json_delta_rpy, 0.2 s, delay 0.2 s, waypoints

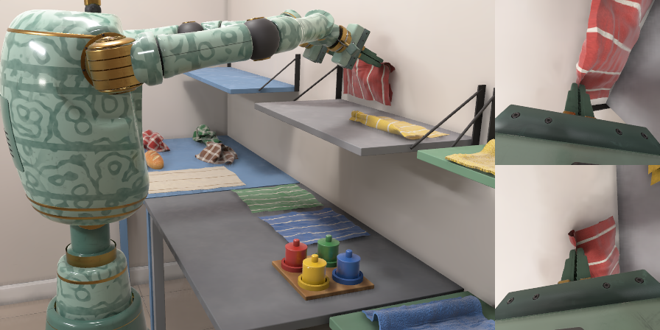R 780 -93 1279, 90 -4 -44, -44 5 -90, 2. L 785 76 1282, 91 -6 -42, -42 1 -91, 2. Base. Camera -169 -1397 1408, 38 89 -26, 92 -39 1

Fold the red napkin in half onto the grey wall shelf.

{"right": {"position": {"x": -0.2, "y": 0.1, "z": -0.8}, "rotation": {"roll": 0.0, "pitch": -0.1, "yaw": 0.0}, "grip": 0.00}, "left": {"position": {"x": -0.1, "y": 0.0, "z": 0.3}, "rotation": {"roll": 0.0, "pitch": -0.1, "yaw": 0.0}, "grip": 0.00}, "base": {"forward": 0.0, "left": -0.1, "turn_left": 0.0}}
